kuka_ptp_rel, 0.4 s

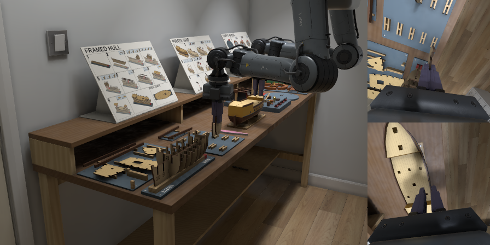R joints -22 -3 6 120 -2 -98 -94, 302 -271 942, 0 1 -100, -100 1 0, 16. L joints -19 16 -26 120 42 -98 86, 287 204 938, 1 0 -100, -99 -15 -1, 4. Torso joints 774. Base. Camera -215 1296 1277, 48 -83 -28, -86 -50 -1

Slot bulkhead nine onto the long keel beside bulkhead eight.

R: PTP_REL {A1 -0.02, A2 0.00, A3 0.06, A4 0.03, A5 0.00, A6 -0.01, A7 -0.05}
L: PTP_REL {A1 -1.43, A2 2.83, A3 9.76, A4 5.57, A5 4.90, A6 -7.41, A7 3.71}
L: GRIP(0.1)
